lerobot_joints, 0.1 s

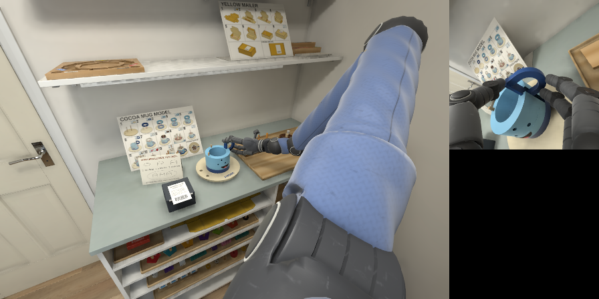R joints 18 116 -83 110 47 -5 -121, 522 -874 133, 94 -11 -32, -32 -60 -73, 69, tips 0 -46 177, 15 49 178, -15 42 178. Torso joints 725. Base. Head -60 32. Camera 97 -88 663, 43 -73 -53, -86 -51 0
{"j1.pos": 17.6, "j2.pos": 116.0, "j3.pos": -83.0, "j4.pos": 110.2, "j5.pos": 46.6, "j6.pos": -5.1, "j7.pos": -121.2, "grip.pos": 45, "thumb_x.pos": 0.0, "thumb_y.pos": -46.2, "thumb_z.pos": 176.7, "index_x.pos": 15.2, "index_y.pos": 48.9, "index_z.pos": 178.2, "middle_x.pos": -15.2, "middle_y.pos": 41.9, "middle_z.pos": 177.6, "t1.pos": 725.1, "forward.pos": 0.0, "left.pos": 0.0, "turn_left.pos": 0.0, "pan.pos": -59.6, "tilt.pos": 31.7}

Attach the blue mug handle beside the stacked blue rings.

{"j1.pos": 17.6, "j2.pos": 115.8, "j3.pos": -83.0, "j4.pos": 110.0, "j5.pos": 46.7, "j6.pos": -5.1, "j7.pos": -121.3, "grip.pos": 36, "thumb_x.pos": 0.0, "thumb_y.pos": -33.9, "thumb_z.pos": 175.2, "index_x.pos": 15.2, "index_y.pos": 34.8, "index_z.pos": 176.9, "middle_x.pos": -15.2, "middle_y.pos": 34.8, "middle_z.pos": 176.2, "t1.pos": 724.9, "forward.pos": 0.0, "left.pos": 0.0, "turn_left.pos": 0.0, "pan.pos": -59.6, "tilt.pos": 31.7}
